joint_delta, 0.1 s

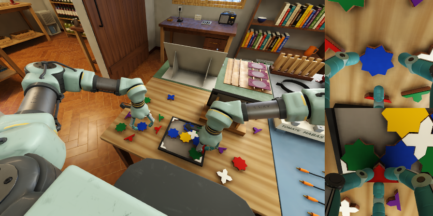R joints 98 14 -121 110 -112 70 -77, 416 -39 45, 0 0 -100, 88 -48 0, 17, tips 0 -17 146, 16 9 146, -12 7 146. L joints 86 56 -108 113 -125 85 73, 430 291 36, 0 -1 -100, 79 62 -1, 67, tips 0 41 146, 36 -21 147, -36 -21 147. Torso joints 366. Base. Head 23 47. Camera 99 34 600, 62 26 -74, 39 -92 0

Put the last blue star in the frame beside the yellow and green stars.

R499500500500498499501485t500506497i495495497m505496497 L495505494496491494491501t500500500i500500500m499499500 B500500500
